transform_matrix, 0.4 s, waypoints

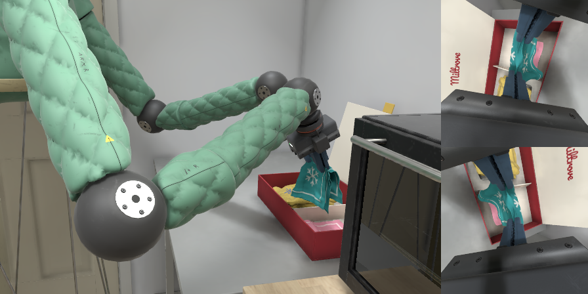R 729 -264 209, 48 20 -86, 88 -8 47, 3. L 737 -186 209, 43 -29 -85, -88 8 -47, 3. Base. Camera 199 -1071 506, 30 92 -26, 95 -31 1
right matrix: -0.023 0.878 0.479 0.729 0.977 -0.083 0.199 -0.264 0.214 0.472 -0.855 0.209; gripper: 0.003
left matrix: -0.206 -0.878 0.433 0.737 -0.954 0.081 -0.289 -0.186 0.218 -0.473 -0.854 0.209; gripper: 0.003
base: 0.000 0.000 0.000

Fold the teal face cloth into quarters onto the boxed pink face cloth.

right matrix: -0.041 0.839 0.542 0.792 0.979 -0.075 0.189 -0.279 0.199 0.538 -0.819 0.200; gripper: 0.000
left matrix: -0.215 -0.838 0.501 0.800 -0.954 0.070 -0.292 -0.199 0.210 -0.540 -0.815 0.200; gripper: 0.001
